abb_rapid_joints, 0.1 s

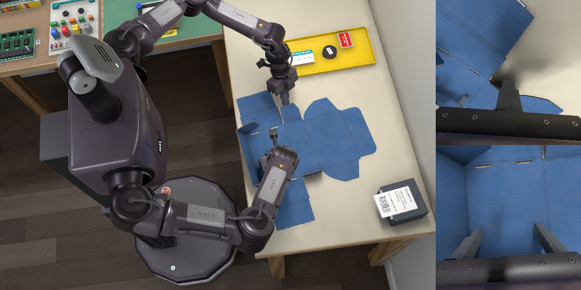R joints 71 18 -109 78 -44 1 51, 449 26 17, -4 38 -93, 99 12 0, 91. L joints 71 47 -102 73 -48 16 67, 527 228 46, 5 -42 -91, 78 58 -23, 0. Torso joints 872. Base. Camera 380 -557 1561, -7 40 -91, 98 -13 -14
T_ROB_R: MoveAbsJ [70.7,18.4,-109.4,77.9,-43.7,1.2,50.8], vmax, fine, tool0;
T_ROB_R: g_MoveTo 90.6;
T_ROB_L: MoveAbsJ [71.2,46.9,-102.3,73.1,-47.7,15.8,66.6], vmax, fine, tool0;
T_ROB_L: g_MoveTo 0.0;
Set_torso [872.4];
Set_base [0.0,0.0,0.0];

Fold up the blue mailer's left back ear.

T_ROB_R: MoveAbsJ [69.8,17.6,-110.0,76.2,-42.9,1.1,50.2], vmax, fine, tool0;
T_ROB_L: MoveAbsJ [72.2,45.7,-101.9,74.6,-48.6,14.7,68.9], vmax, fine, tool0;
Set_torso [870.7];
